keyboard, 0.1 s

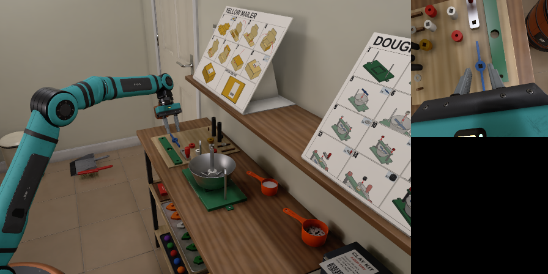R -167 663 1391, 21 87 -44, -90 0 -43, 37. Base. Camera 722, -1 45 89, 100 2 0

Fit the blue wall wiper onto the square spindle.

> d2 f8 s3
